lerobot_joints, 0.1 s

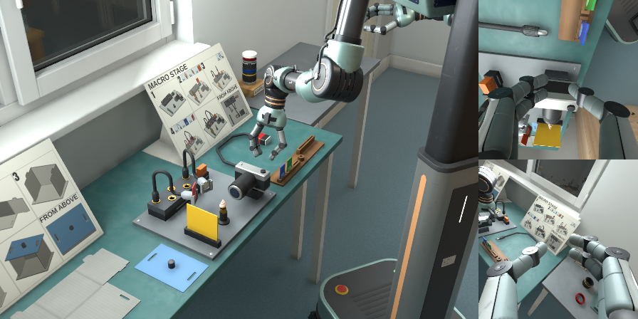R joints -14 5 114 75 -67 -8, 432 -50 1129, 40 88 -24, 87 -29 41, 30, tips 0 -24 146, 12 23 146, -12 23 147. L joints -23 19 96 5 -82 43, 244 393 846, -13 23 -96, -79 -61 -4, 28, tips 0 23 145, 12 -22 147, -12 -22 147. Torso joints 933. Base. Camera -1023 1004 1744, 77 -32 -55, -38 -92 0
{"right_j1.pos": -14.2, "right_j2.pos": 4.9, "right_j3.pos": 113.5, "right_j4.pos": 75.1, "right_j5.pos": -67.0, "right_j6.pos": -8.2, "right_grip.pos": 23, "right_thumb_x.pos": 0.0, "right_thumb_y.pos": -23.8, "right_thumb_z.pos": 145.5, "right_index_x.pos": 11.5, "right_index_y.pos": 22.8, "right_index_z.pos": 146.3, "right_middle_x.pos": -11.5, "right_middle_y.pos": 22.9, "right_middle_z.pos": 147.0, "left_j1.pos": -22.7, "left_j2.pos": 18.7, "left_j3.pos": 96.3, "left_j4.pos": 4.7, "left_j5.pos": -81.9, "left_j6.pos": 43.1, "left_grip.pos": 22, "left_thumb_x.pos": 0.0, "left_thumb_y.pos": 23.0, "left_thumb_z.pos": 145.2, "left_index_x.pos": 11.5, "left_index_y.pos": -21.8, "left_index_z.pos": 146.6, "left_middle_x.pos": -11.5, "left_middle_y.pos": -22.2, "left_middle_z.pos": 146.8, "t1.pos": 933.0, "forward.pos": 0.0, "left.pos": 0.0, "turn_left.pos": 0.0}

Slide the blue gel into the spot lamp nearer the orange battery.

{"right_j1.pos": -14.2, "right_j2.pos": 4.8, "right_j3.pos": 113.5, "right_j4.pos": 75.1, "right_j5.pos": -67.1, "right_j6.pos": -8.3, "right_grip.pos": 24, "right_thumb_x.pos": 0.0, "right_thumb_y.pos": -23.9, "right_thumb_z.pos": 145.5, "right_index_x.pos": 11.5, "right_index_y.pos": 22.9, "right_index_z.pos": 146.3, "right_middle_x.pos": -11.5, "right_middle_y.pos": 23.0, "right_middle_z.pos": 147.0, "left_j1.pos": -20.0, "left_j2.pos": 10.2, "left_j3.pos": 91.9, "left_j4.pos": -2.9, "left_j5.pos": -80.6, "left_j6.pos": 39.6, "left_grip.pos": 22, "left_thumb_x.pos": 0.0, "left_thumb_y.pos": 23.6, "left_thumb_z.pos": 145.1, "left_index_x.pos": 11.5, "left_index_y.pos": -21.6, "left_index_z.pos": 146.5, "left_middle_x.pos": -11.5, "left_middle_y.pos": -22.5, "left_middle_z.pos": 146.7, "t1.pos": 933.1, "forward.pos": 0.1, "left.pos": 0.2, "turn_left.pos": 0.0}
